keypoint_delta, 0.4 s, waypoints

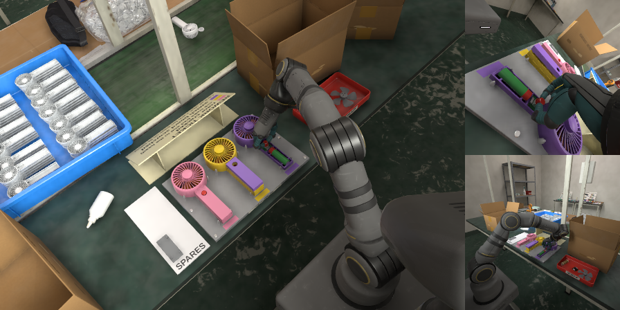R 1 893 633, -4 100 -3, -74 -5 -67, 4, tips 14 26 90, 15 49 91, 6 37 54. Base. Camera 922, -8 83 56, 100 10 0

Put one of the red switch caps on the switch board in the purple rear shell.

R500501500504499504496499496t500496501i500503500m500500500 B500500500
